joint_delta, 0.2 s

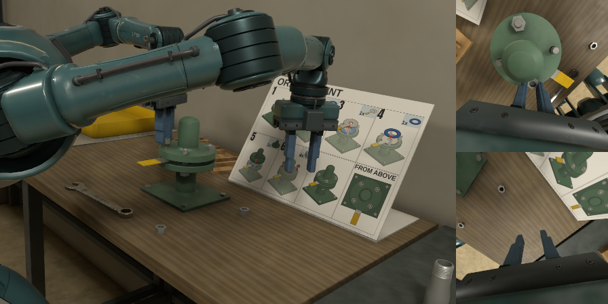R joints 112 27 -110 75 -69 86 -36, 547 -162 146, 1 0 -100, 98 -19 1, 34. L joints 110 39 -97 120 -74 87 29, 363 115 135, 0 -1 -100, -77 -64 1, 18. Torso joints 291. Base. Camera 53 -893 412, 41 87 -28, 91 -40 8

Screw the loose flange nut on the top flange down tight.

L478505523498488516250497 B500500500
